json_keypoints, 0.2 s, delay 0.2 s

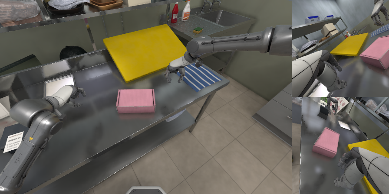R 689 -164 988, -2 -10 -99, 28 96 -11, 36, tips 14 25 134, 25 77 135, 7 77 135, -11 43 72. L 544 322 988, 41 -11 -91, -88 21 -43, 18, tips 15 -27 134, 16 -74 135, 7 -47 80, -10 -43 72. Base. Head 0 49. Camera 132 0 1479, 66 0 -75, 0 -100 0
{"right": {"points": [692.2, -152.0, 1107.6, 681.8, -191.2, 991.3, 697.2, -137.8, 985.3], "thumb": [14.3, 24.7, 134.2], "index": [25.3, 77.0, 135.3], "middle": [7.1, 76.7, 135.3], "ring": [-11.1, 43.2, 71.6]}, "left": {"points": [494.7, 335.1, 1096.4, 527.5, 326.5, 979.8, 560.7, 318.4, 995.8], "thumb": [14.6, -26.7, 134.4], "index": [16.2, -74.5, 135.2], "middle": [6.8, -46.8, 79.9], "ring": [-10.4, -43.5, 71.5]}, "base": [0.0, 0.0, 0.000], "head": [0.001, 0.850]}

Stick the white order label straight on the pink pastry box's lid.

{"right": {"points": [693.1, -151.3, 1107.0, 682.6, -190.4, 990.7, 698.0, -137.4, 984.7], "thumb": [14.2, 25.2, 134.1], "index": [25.7, 77.3, 135.3], "ring": [-11.1, 43.5, 71.0]}, "left": {"points": [495.5, 335.6, 1095.7, 528.2, 327.0, 979.0, 561.5, 319.0, 995.1], "thumb": [14.5, -26.5, 134.4], "index": [15.9, -74.4, 135.2], "middle": [6.7, -46.9, 80.1], "ring": [-10.4, -43.5, 71.6]}, "base": [6.6, -96.7, 0.164], "head": [0.004, 0.850]}
